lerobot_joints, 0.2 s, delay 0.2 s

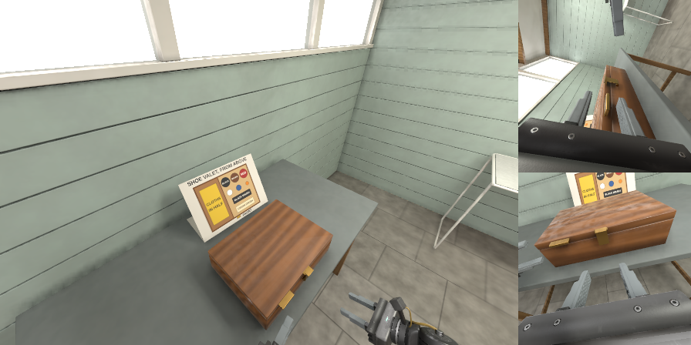R joints 43 64 -120 107 39 2 50, 399 -284 117, 63 65 -42, 72 -70 0, 50. L joints 4 10 -88 87 54 5 -75, 344 -84 120, 82 -57 0, -1 -2 -100, 43. Torso joints 901. Base. Head 0 35. Camera 138 0 814, 81 0 -58, 0 -100 0
{"right_j1.pos": 43.4, "right_j2.pos": 63.9, "right_j3.pos": -120.2, "right_j4.pos": 106.8, "right_j5.pos": 38.9, "right_j6.pos": 1.8, "right_j7.pos": 49.9, "right_grip.pos": 46, "left_j1.pos": 3.8, "left_j2.pos": 10.0, "left_j3.pos": -88.4, "left_j4.pos": 86.6, "left_j5.pos": 53.8, "left_j6.pos": 4.6, "left_j7.pos": -75.4, "left_grip.pos": 39, "t1.pos": 901.4, "forward.pos": 0.0, "left.pos": 0.0, "turn_left.pos": 0.0, "pan.pos": 0.0, "tilt.pos": 35.4}

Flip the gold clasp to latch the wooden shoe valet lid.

{"right_j1.pos": 43.4, "right_j2.pos": 64.0, "right_j3.pos": -120.2, "right_j4.pos": 106.9, "right_j5.pos": 38.9, "right_j6.pos": 1.8, "right_j7.pos": 49.8, "right_grip.pos": 46, "left_j1.pos": -0.1, "left_j2.pos": 12.4, "left_j3.pos": -93.1, "left_j4.pos": 97.3, "left_j5.pos": 58.6, "left_j6.pos": 3.2, "left_j7.pos": -84.8, "left_grip.pos": 44, "t1.pos": 901.2, "forward.pos": 0.0, "left.pos": 0.0, "turn_left.pos": 0.0, "pan.pos": 0.0, "tilt.pos": 35.5}
